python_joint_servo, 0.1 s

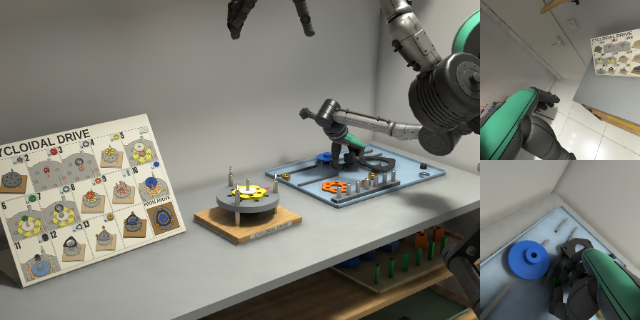R joints 9 31 32 71 -14 -99 99, 265 -671 805, 1 -1 -100, -75 -66 0, 5, tips 18 32 106, 18 61 108, 6 43 71, -10 40 63, -21 39 57. L joints 98 27 -38 79 52 -115 30, 540 188 1365, 0 1 -100, -100 0 0, 96, tips 15 12 123, 21 -106 124, 4 -106 125, -13 -107 122, -28 -104 102. Torso joints 328. Base. Camera 624 1385 1572, -2 -94 -34, -100 3 0
right.servo_j([0.153, 0.535, 0.558, 1.231, -0.252, -1.724, 1.719])
right.gripper.move(0.005)
right.move_thumb(0.018, 0.032, 0.106)
right.move_index(0.018, 0.061, 0.108)
right.move_middle(0.006, 0.043, 0.071)
right.move_ring(-0.010, 0.040, 0.063)
right.move_little(-0.021, 0.039, 0.057)
left.servo_j([1.710, 0.468, -0.670, 1.383, 0.903, -2.009, 0.528])
left.gripper.move(0.096)
left.move_thumb(0.015, 0.012, 0.123)
left.move_index(0.021, -0.106, 0.124)
left.move_middle(0.004, -0.106, 0.125)
left.move_ring(-0.013, -0.107, 0.122)
left.move_little(-0.028, -0.104, 0.102)
torso.move(0.328)
base.move(0.000, 0.000, 0.000)

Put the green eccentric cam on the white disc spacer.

right.servo_j([0.154, 0.532, 0.543, 1.300, -0.253, -1.774, 1.688])
right.gripper.move(0.000)
right.move_thumb(0.018, 0.035, 0.104)
right.move_index(0.019, 0.056, 0.106)
right.move_middle(0.006, 0.043, 0.069)
right.move_ring(-0.010, 0.040, 0.061)
right.move_little(-0.021, 0.039, 0.055)
